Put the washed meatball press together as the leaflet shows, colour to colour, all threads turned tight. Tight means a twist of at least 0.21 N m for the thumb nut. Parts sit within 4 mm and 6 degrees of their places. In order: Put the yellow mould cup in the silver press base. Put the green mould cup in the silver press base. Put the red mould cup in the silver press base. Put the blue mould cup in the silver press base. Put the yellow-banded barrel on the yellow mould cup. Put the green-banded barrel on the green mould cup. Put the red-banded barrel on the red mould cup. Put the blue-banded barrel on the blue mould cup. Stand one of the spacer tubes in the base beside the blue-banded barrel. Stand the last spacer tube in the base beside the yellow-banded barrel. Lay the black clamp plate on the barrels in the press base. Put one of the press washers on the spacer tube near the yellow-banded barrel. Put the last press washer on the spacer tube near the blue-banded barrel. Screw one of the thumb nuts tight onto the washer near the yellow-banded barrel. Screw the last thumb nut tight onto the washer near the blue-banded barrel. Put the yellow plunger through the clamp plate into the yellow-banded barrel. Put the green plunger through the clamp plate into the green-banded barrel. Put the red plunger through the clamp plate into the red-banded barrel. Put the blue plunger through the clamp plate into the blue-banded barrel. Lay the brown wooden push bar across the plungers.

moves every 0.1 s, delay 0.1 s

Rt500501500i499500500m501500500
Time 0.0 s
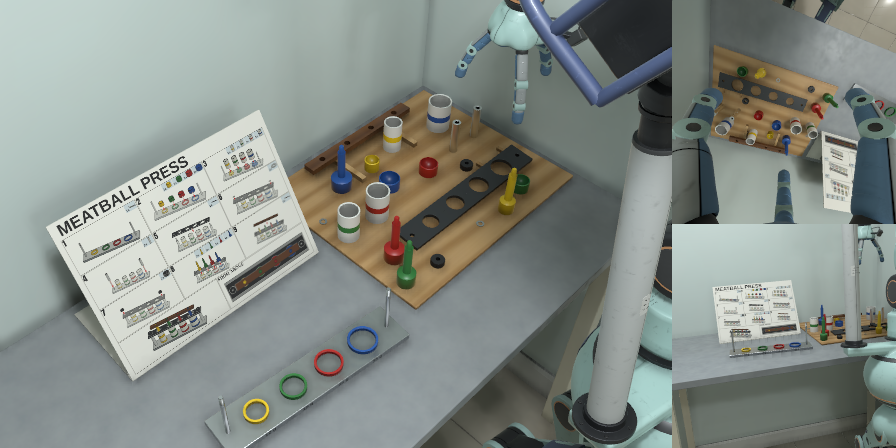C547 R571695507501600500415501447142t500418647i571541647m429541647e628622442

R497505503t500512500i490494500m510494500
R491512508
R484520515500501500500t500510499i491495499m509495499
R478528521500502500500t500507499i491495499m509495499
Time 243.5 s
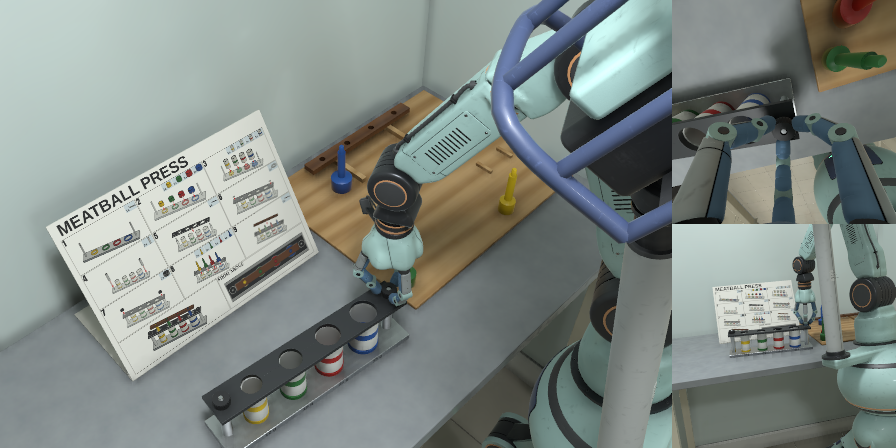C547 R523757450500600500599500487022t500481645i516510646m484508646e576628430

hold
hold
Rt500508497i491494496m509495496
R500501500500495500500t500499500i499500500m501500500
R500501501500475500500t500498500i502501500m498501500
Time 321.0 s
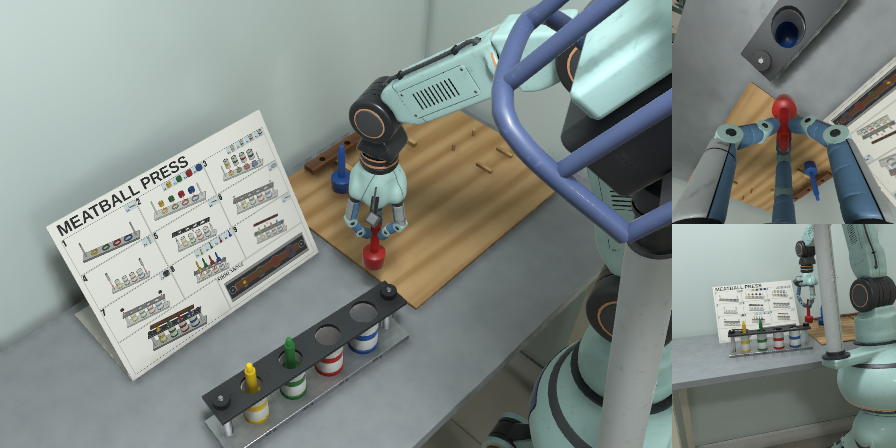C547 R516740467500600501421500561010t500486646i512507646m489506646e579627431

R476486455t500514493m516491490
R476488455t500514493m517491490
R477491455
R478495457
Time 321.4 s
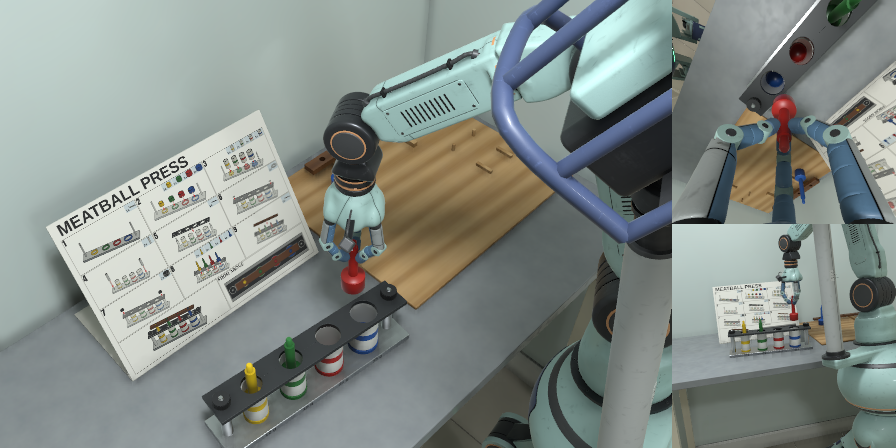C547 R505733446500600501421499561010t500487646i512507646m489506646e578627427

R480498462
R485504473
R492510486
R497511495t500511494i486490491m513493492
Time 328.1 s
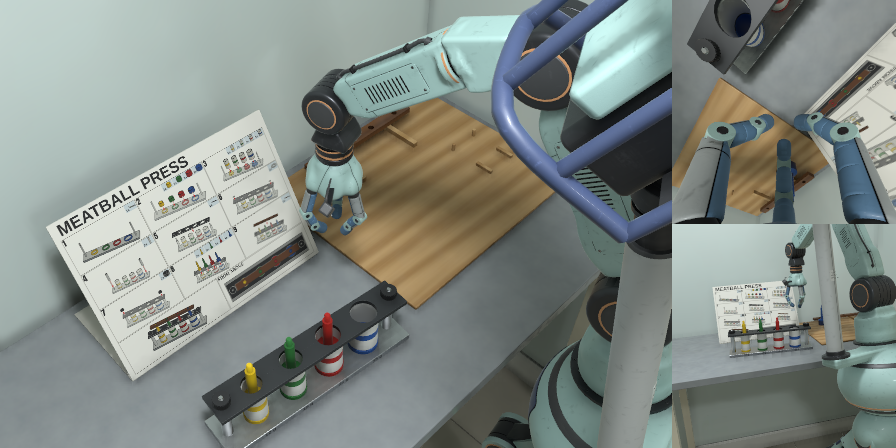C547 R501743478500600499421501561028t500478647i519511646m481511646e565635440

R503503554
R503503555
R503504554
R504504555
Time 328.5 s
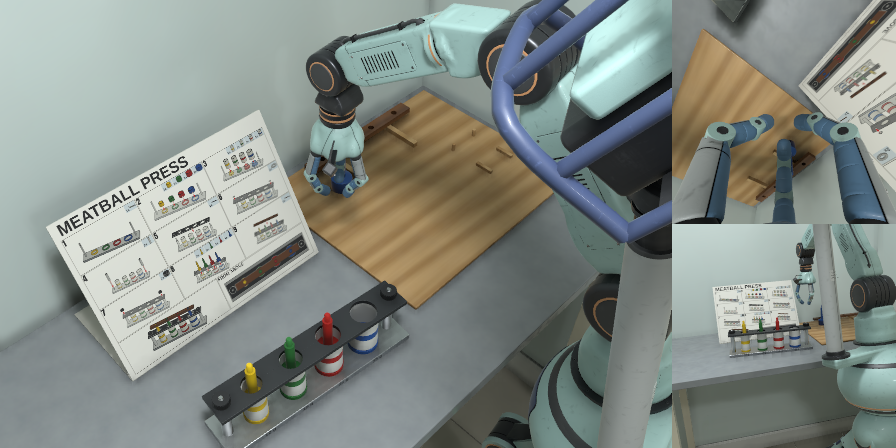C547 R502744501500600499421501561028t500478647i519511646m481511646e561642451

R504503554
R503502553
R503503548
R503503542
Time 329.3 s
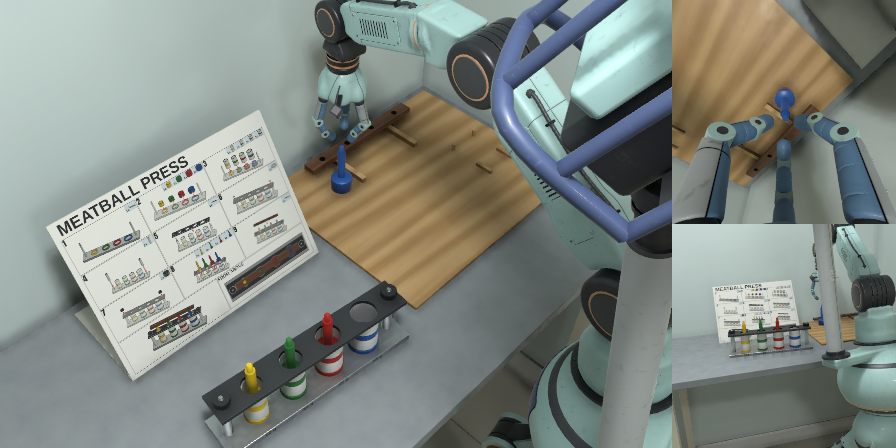C547 R504746540500600499421501561028t500478647i519511646m481511646e556662474

hold
hold
hold
R499508500
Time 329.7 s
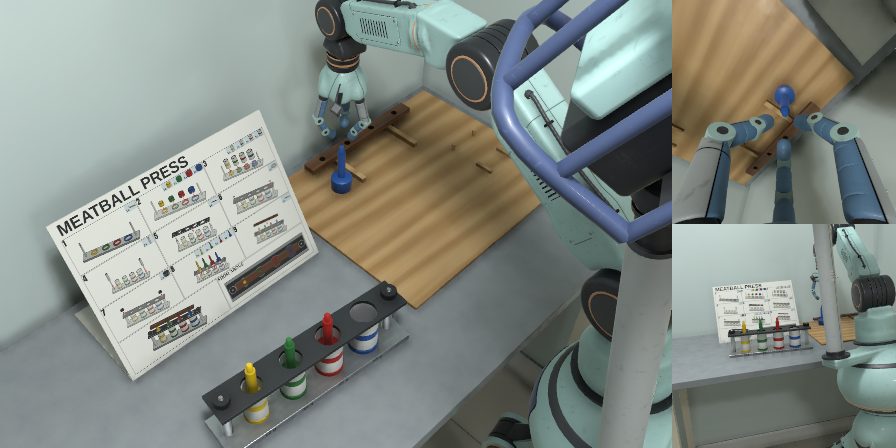C547 R504746540500600500421500561028t500478647i519511646m481511646e556662473

R499516499
R499524499
R500527500
R500525501
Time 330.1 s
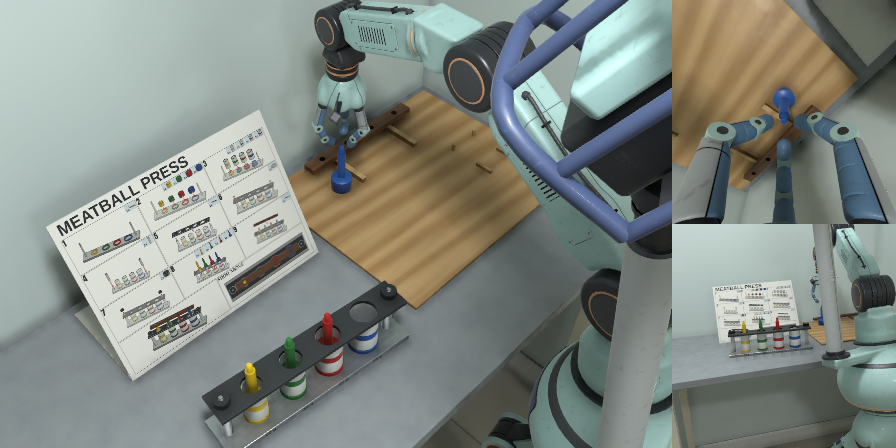C547 R504754540500600500421500561028t500478647i519511646m481511646e554665475

R500521500
R500515500
R500510500
R500505500
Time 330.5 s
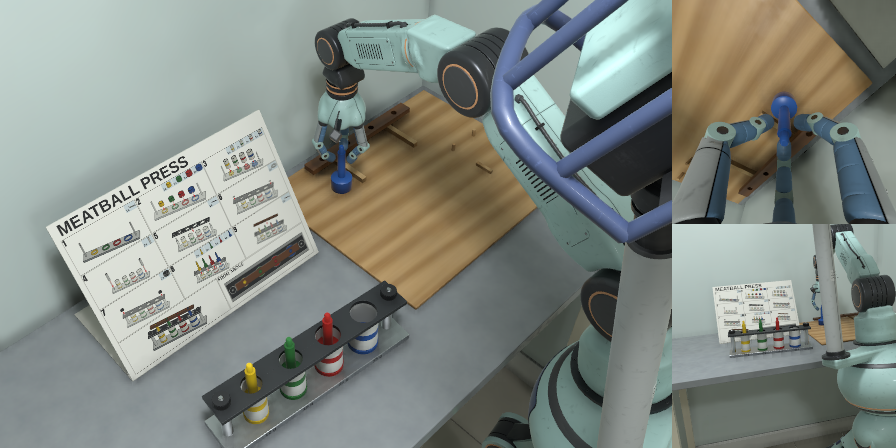C547 R504761540500600500421500561028t500478647i519511646m481511646e553667476

hold
R500500500
hold
Rt500505500i496498500m505497500
Rm508495500
Rt500505500i496497500m504498500
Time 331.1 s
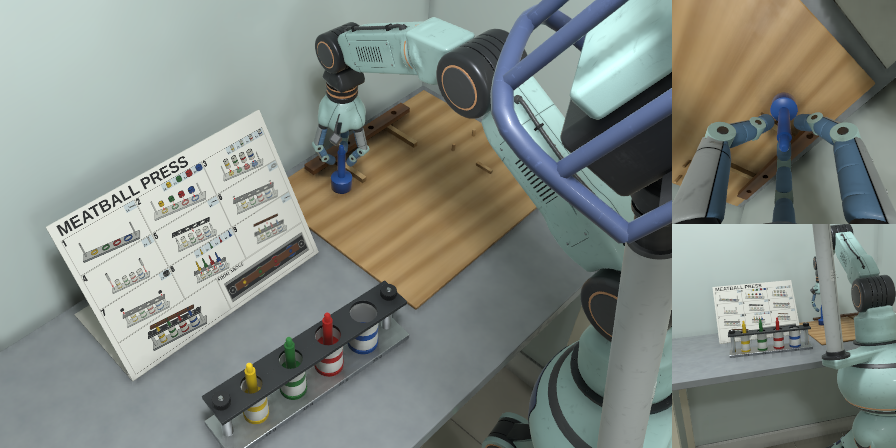C547 R504763540500600500421500561024t500481647i517510647m483510647e553668476

Rt500505500i496497500m504497500
Rt500504500i496497500m503498500
Rt500503499i497498499m504498499
Rt500507496i491495495m510494495
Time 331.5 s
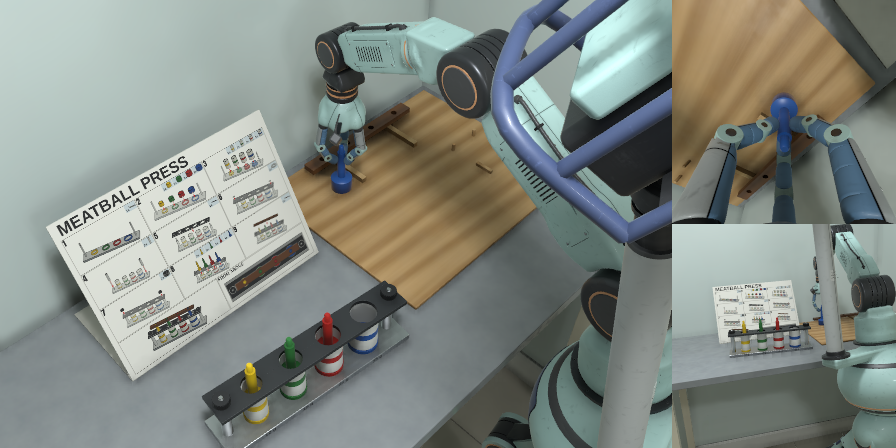C547 R504763540500600500421500561014t500486647i514508647m487507647e553668476

Rt500511494i486492491m514492491
R500498500t500510495i488493493m513493492
R500490499t500510495i487493492m513492492
R501481496t500511494i486492491m515492491
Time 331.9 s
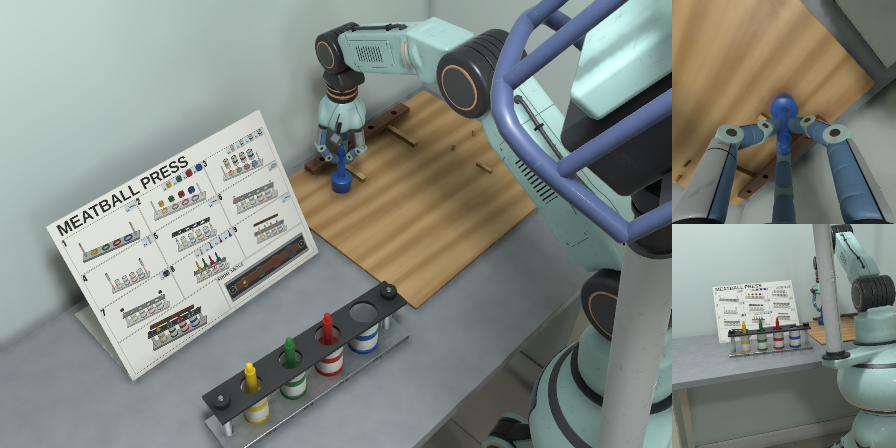C547 R504762540500600500421500561010t500487646i512507646m489506646e554667476

R502477483i485492491
R502477469t500512494
R503481457i485491491m516491490
R504484449
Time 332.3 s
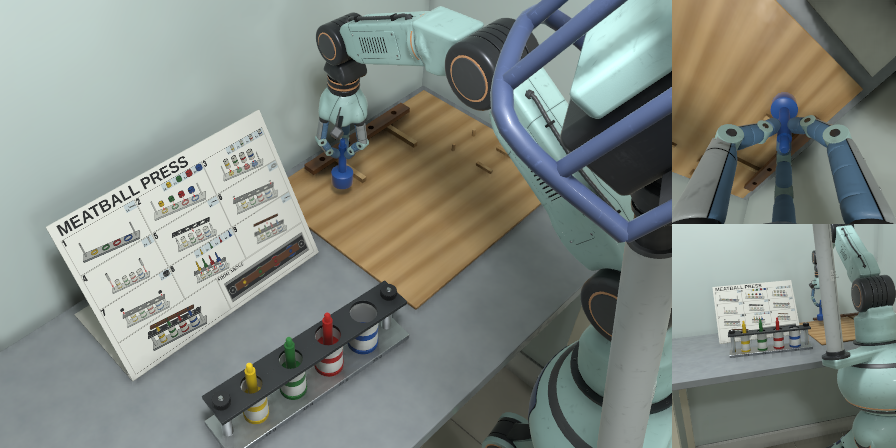C547 R505753531500600500421500561010t500487646i512507646m489506646e557654466

R505487448
R505487447
R505487447
R505487447499499500500
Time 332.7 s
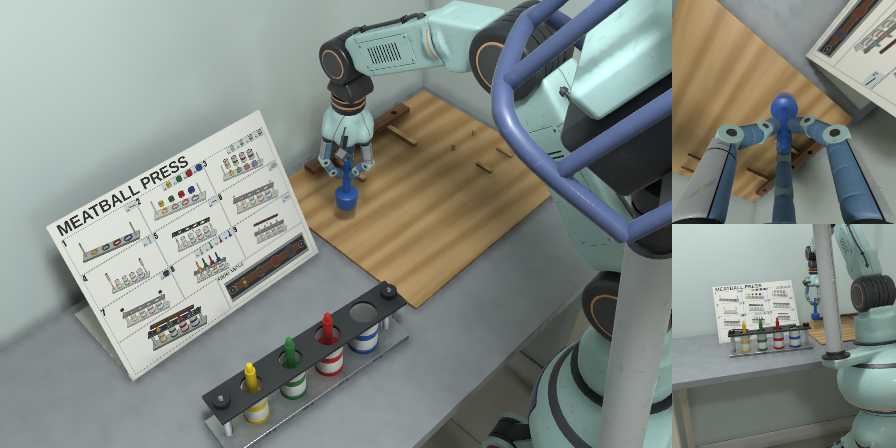C547 R507747511500600501421499561010t500487646i512506646m489506646e561644456

R504487448
R504486447
R504487448
R504487448
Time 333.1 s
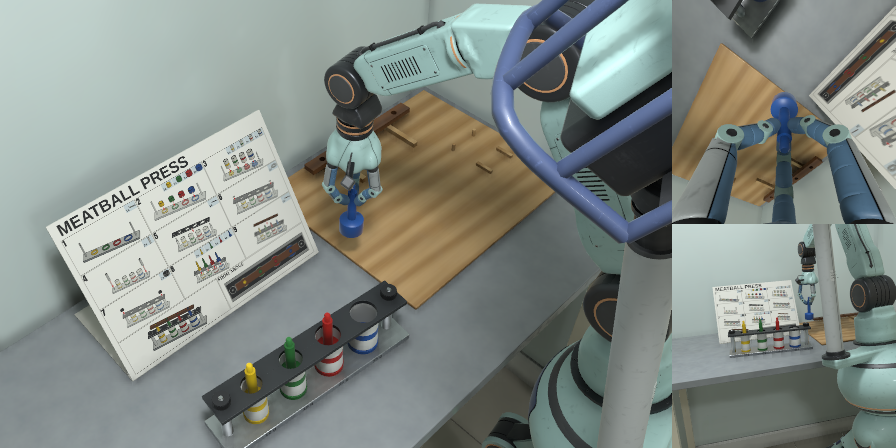C547 R509741485499600501420499560010t500487646i512506646m489506646e570632439

R504487447499499499500
R505487447
R505487447
R504487449
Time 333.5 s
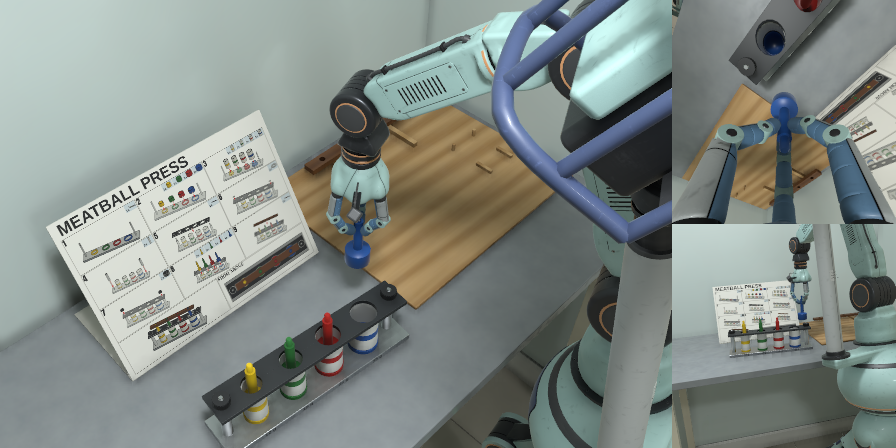C547 R511736462500600501420499560010t500487646i512506646m489506646e580627429

R503490453
R503494460
R502503475
R500511489
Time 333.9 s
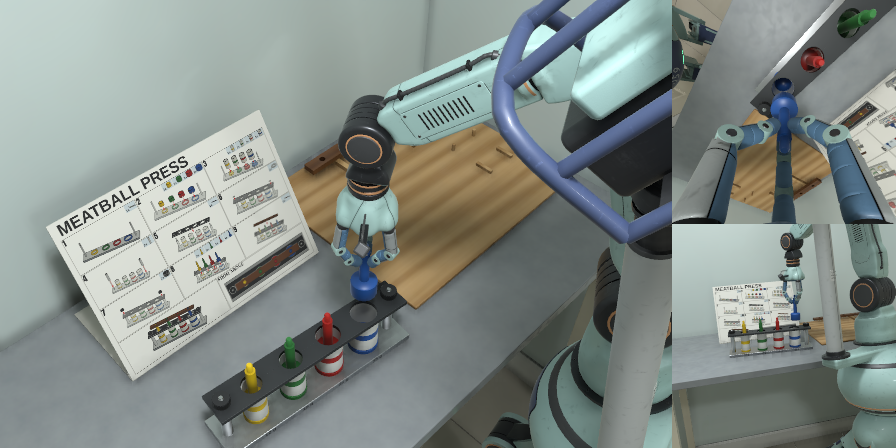C547 R513732443500600501420499560010t500487646i512506646m489506646e585625425

R499510497
hold
hold
hold
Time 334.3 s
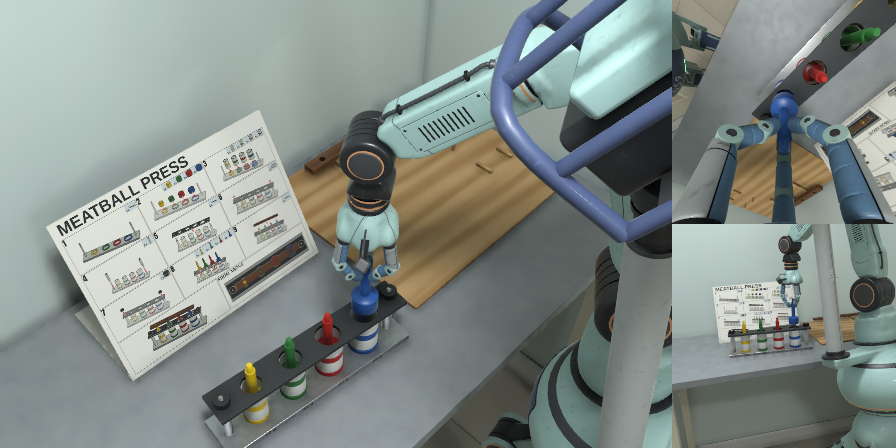C547 R513735442500600500420500560010t500487646i512506646m489506646e584625426

hold
R499505501
R499510501501500500500
R499511501
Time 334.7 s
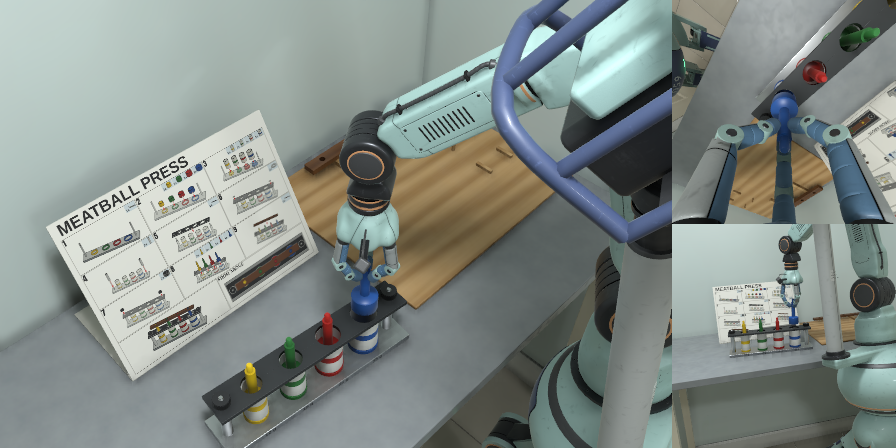C547 R512737442500600500420500560010t500487646i512506646m489506646e583625426

R500510501
R500507500
R500504499m516490490
R500502500
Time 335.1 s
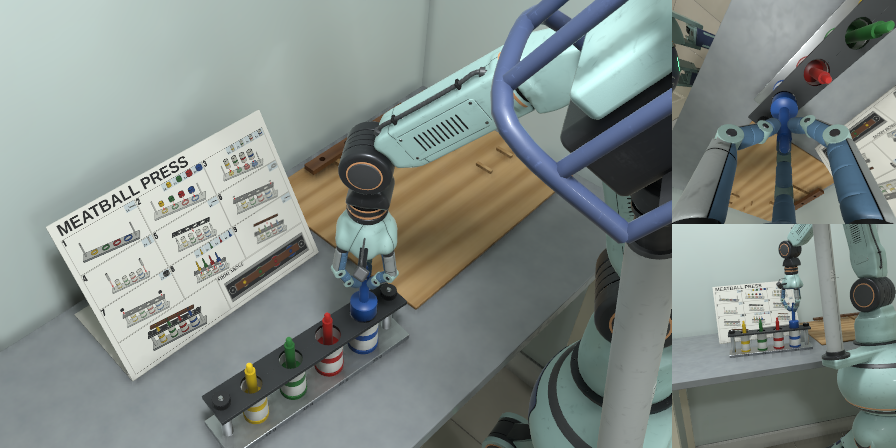C547 R512740442500600501420500560010t500487646i512506646m489506646e581626426

R501502501
R500503501
R499503500
R499503500
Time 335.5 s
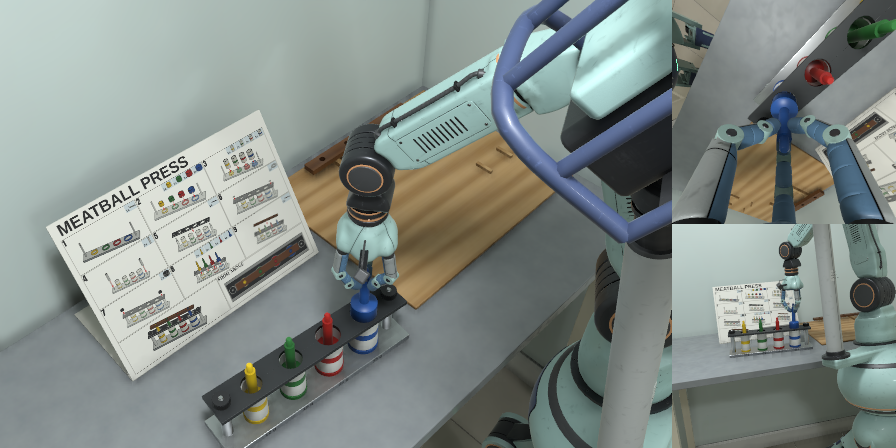C547 R512741442500600501420500560010t500487646i512506646m489506646e580626427

R500503499
R500504500
R500504500
hold
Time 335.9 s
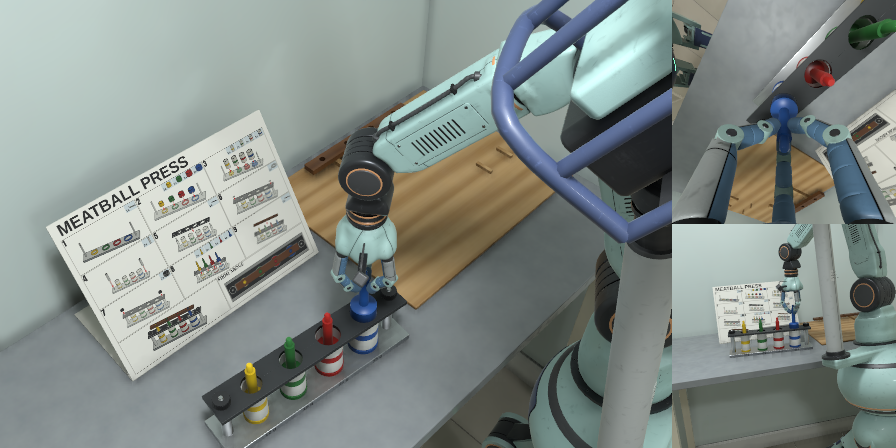C547 R512743442500600501420500560010t500487646i512506646m489506646e579626427

hold
R500500500
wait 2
R500506500
R500512500
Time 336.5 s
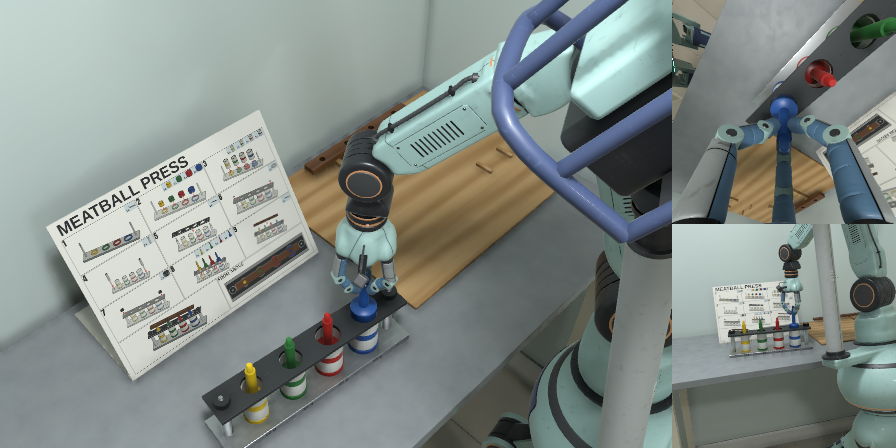C547 R512743442500600501420500560010t500487646i512506646m489506646e579626427

R500517500
R500520500
R500518500
R500515500
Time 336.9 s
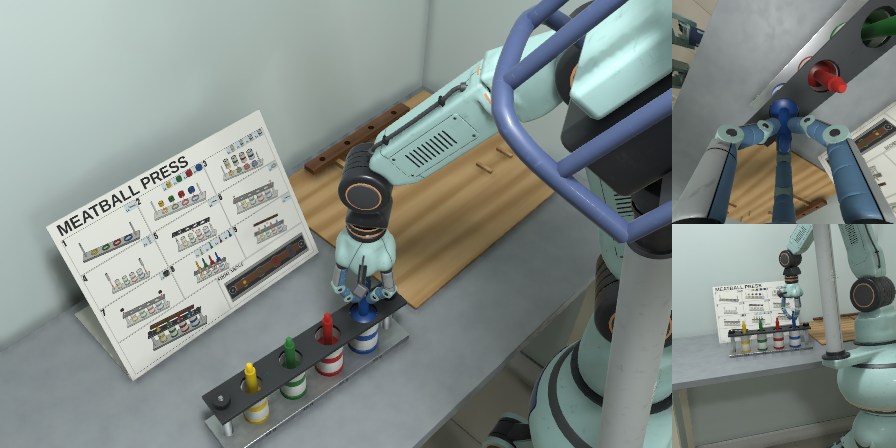C547 R512751442500600501420500560010t500487646i512506646m489506646e573629428

R500510500
R500506500
R500503500
hold
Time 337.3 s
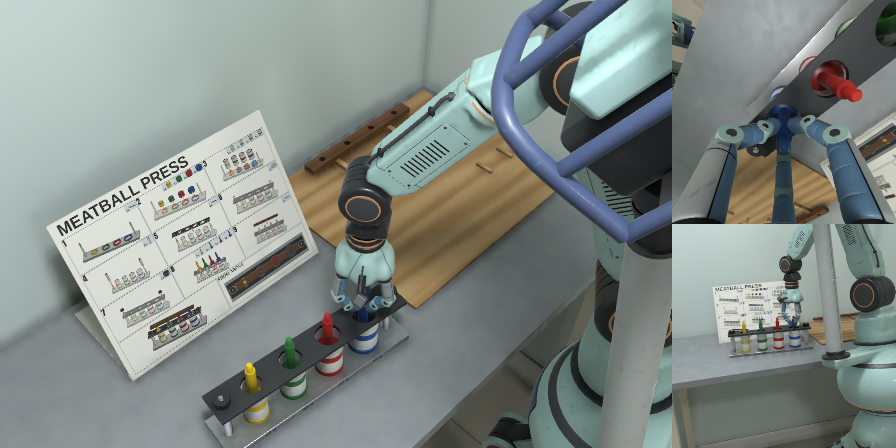C547 R512755442500600501420500560010t500487646i512506645m489506646e571630429

hold
Rt500506497i493495496m508495495
Rt500500501i499500500m501500500
Rt500498500i502501500m498501500
Rt500496500i504502500m497502500
Rt500491499i508505500m492505500
Rt500491500i508505500m491505500
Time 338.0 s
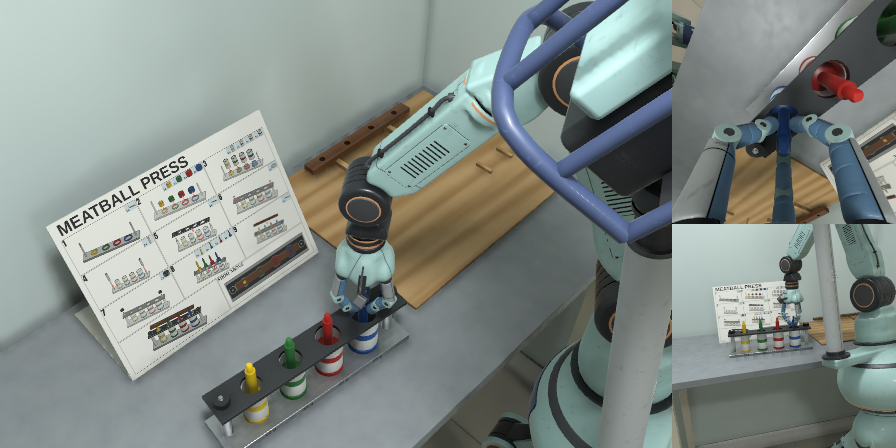C547 R512755442500600501420500560016t500484646i515508646m486507646e571630429

Ri505503501m494504501
Rt500498501
hold
hold
R500496501
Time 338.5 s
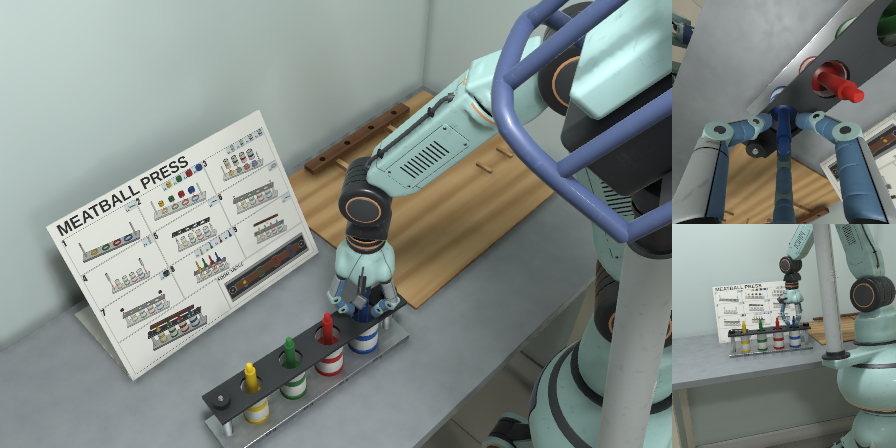C547 R512755442500600501420500560032t500476647i521512647m479512647e571630429

R500489501
R501482504
R501476508
R500475519501501500500
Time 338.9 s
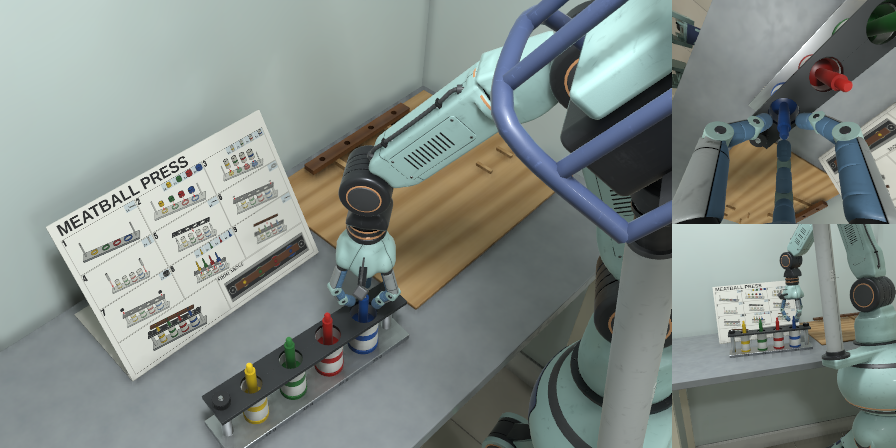C547 R512750444500600501420499560032t500476647i521512647m479512647e574628428

R500481533502501502500
R500489544502501503500
R501497549503502504500
R501503553504502505500
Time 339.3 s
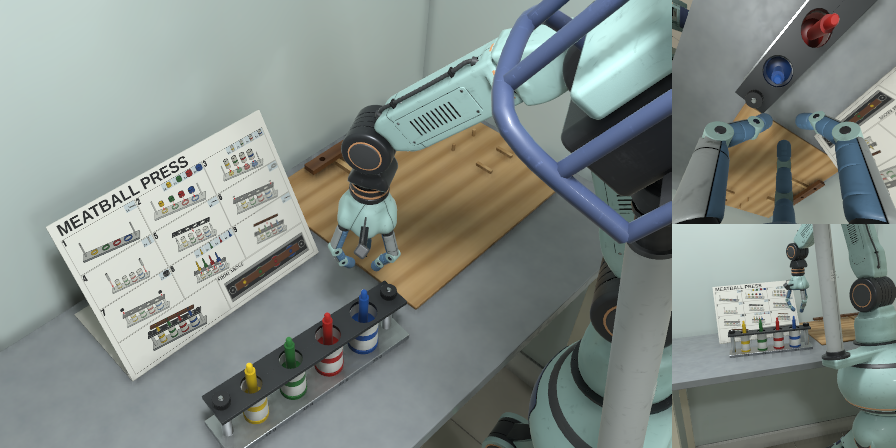C547 R512743459497600503421496561032t500476647i521512647m479512647e578627429

R501507554505502505500
R501508553505502505500
R501509552505502505500
R501510553504502505500
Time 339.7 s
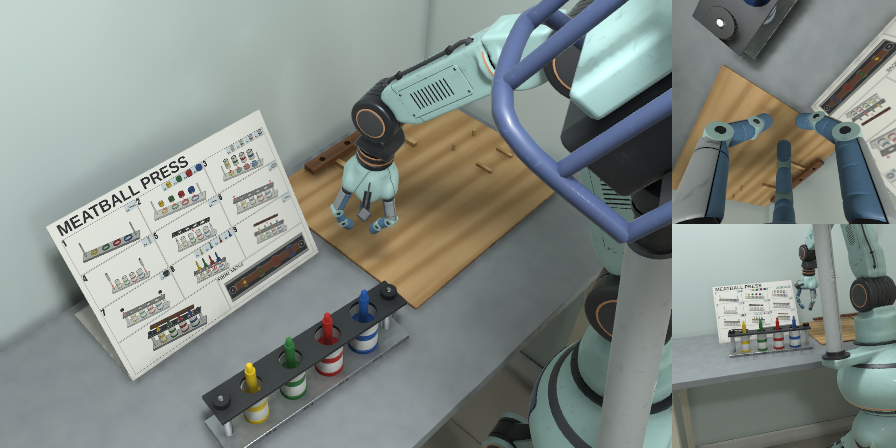C547 R513746484488599509424485563032t500476647i521512647m479512647e574630437

R501511553503502503500
R500511554503502502500
R500511553502502501500
R501511553501502500500
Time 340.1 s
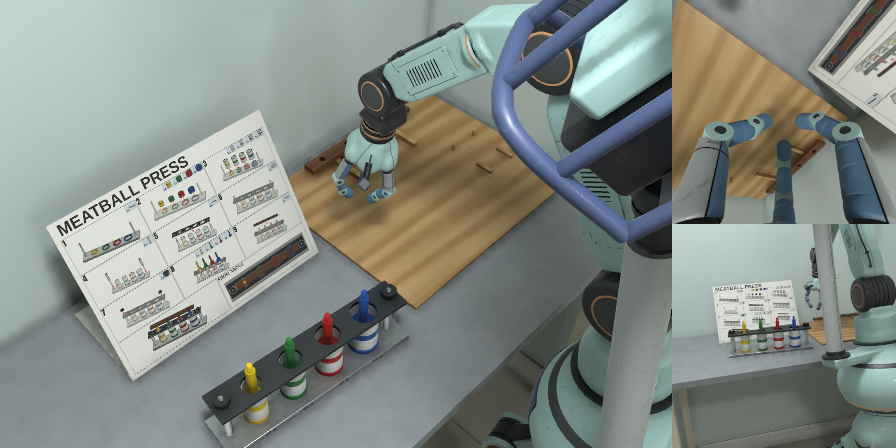C547 R513750505486598512426481564032t500476647i521512647m479512647e570634445

R500511552501502500500
R500511552501502500500
R500511553501502500500
R500512553501502500500
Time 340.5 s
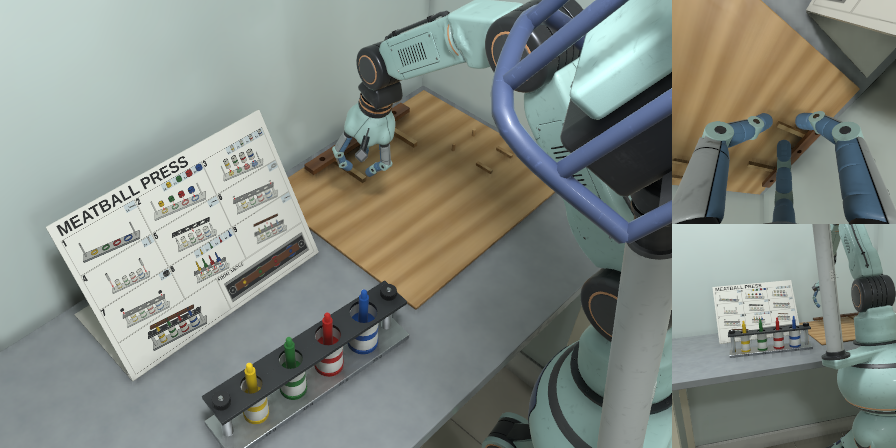C547 R513755531486598512428482567032t500476647i521512647m479512647e564647463

R500512552501502501500
R501511552501502501500
R501511552501502500500
R500511549501502500500
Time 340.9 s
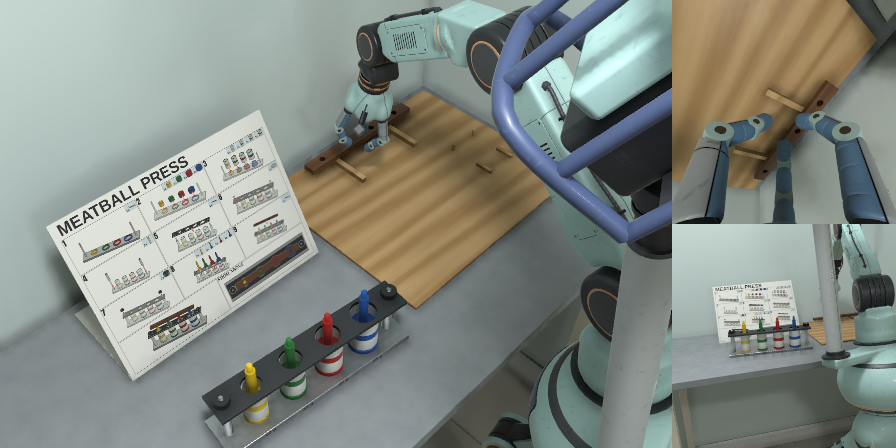C547 R513760553487598513430482569032t500476647i521512647m479512647e562661477

R500511546501502500500
R500510540501502501500
R500509532
R500507525501501500500
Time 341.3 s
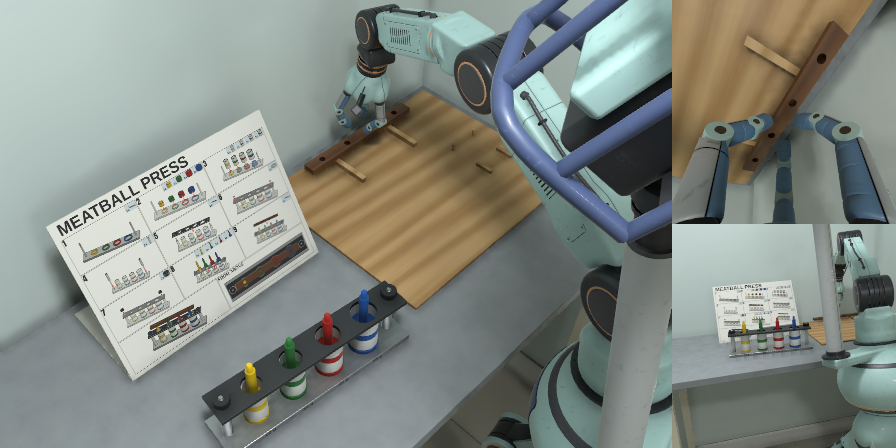C547 R513764571487598513432481571032t500476647i521512647m479512647e561678489

R499506517
R500505510
hold
hold
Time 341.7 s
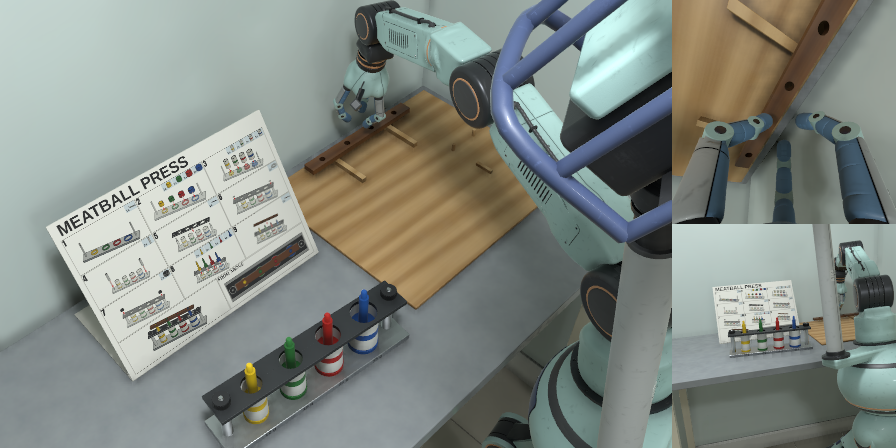C547 R513766576487598514432481571032t500476647i521512647m479512647e561686492

hold
hold
Rt500490500i495497501m505497501
Rt500489500
